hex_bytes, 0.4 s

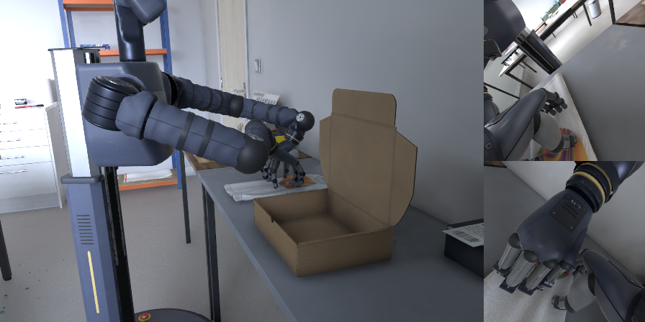R 134 401 1217, 0 100 0, 96 0 28, 53, tips 15 13 125, 21 81 125, 4 81 125, -12 82 122, -28 83 109. L 109 400 1306, 0 100 1, 96 0 28, 53, tips 15 -13 124, 21 -81 125, 4 -81 125, -13 -82 122, -27 -84 109. Base. Camera 433, -1 25 97, 100 4 0

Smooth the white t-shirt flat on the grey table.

7FC80683580080080071080080080080080080080080080080080080080080080080180384980080080070A800800800800800800800800800800800800800800800800800800
